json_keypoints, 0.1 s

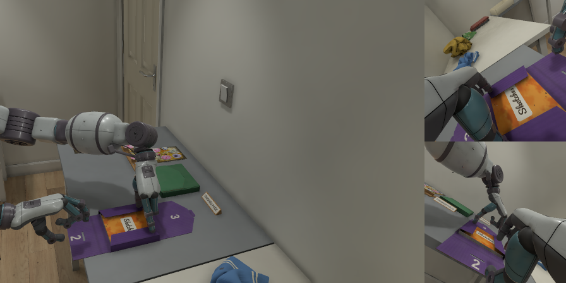R 536 -14 54, 57 0 -82, 82 -1 57, 40, tips 22 17 145, 22 100 146, 8 54 93. L 750 3 37, 0 0 -100, 0 100 0, 80, tips 22 9 152, 22 -129 153, 8 -54 93. Base. Camera 462 -886 713, 45 80 -40, 89 -45 9
{"right": {"points": [466.9, -14.1, 152.8, 511.2, -13.8, 37.4, 560.1, -14.2, 71.6], "thumb": [21.7, 16.8, 145.2], "index": [22.4, 99.6, 146.2], "middle": [8.3, 54.3, 92.8]}, "left": {"points": [749.4, 3.8, 157.2, 749.8, 53.4, 37.0, 749.5, -46.7, 37.4], "thumb": [22.4, 9.0, 151.5], "index": [21.6, -128.9, 153.0], "middle": [8.4, -54.2, 93.1]}, "base": [0.0, 0.0, 0.000]}

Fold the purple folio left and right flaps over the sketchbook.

{"right": {"points": [467.0, -14.1, 152.7, 511.1, -13.8, 37.1, 560.4, -14.2, 71.6], "thumb": [21.6, 16.7, 145.2], "index": [22.0, 100.1, 146.4], "middle": [8.3, 54.3, 92.3]}, "left": {"points": [749.7, 3.9, 156.5, 750.1, 54.2, 36.3, 749.8, -47.3, 36.7], "thumb": [22.3, 8.5, 151.6], "index": [21.6, -131.5, 151.9], "middle": [8.4, -54.1, 92.4]}, "base": [-0.1, -0.1, 0.000]}
